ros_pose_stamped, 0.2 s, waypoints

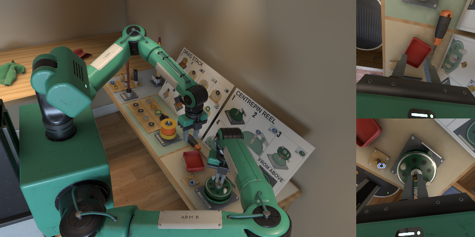R 550 -94 101, 0 1 -100, 81 -59 0, 8. L 526 120 131, 0 0 -100, 99 15 0, 38. Base. Camera 85 -654 949, 34 70 -63, 92 -39 6
right_pose: {position: {x: 0.5500, y: -0.0936, z: 0.1009}, orientation: {x: -0.892, y: -0.451, z: -0.003, w: 0.002}}
right_gripper: {position: 0.0076}
left_pose: {position: {x: 0.5255, y: 0.1205, z: 0.1310}, orientation: {x: -0.653, y: -0.758, z: -0.002, w: 0.001}}
left_gripper: {position: 0.0383}
base: {forward: 0.0000, left: 0.0000, turn_left: 0.000}

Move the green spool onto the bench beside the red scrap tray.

right_pose: {position: {x: 0.5514, y: -0.1000, z: 0.1207}, orientation: {x: -0.910, y: -0.415, z: 0.006, w: 0.016}}
right_gripper: {position: 0.0000}
left_pose: {position: {x: 0.5255, y: 0.1206, z: 0.1310}, orientation: {x: -0.652, y: -0.758, z: -0.002, w: 0.001}}
base: {forward: 0.0000, left: 0.0001, turn_left: 0.000}
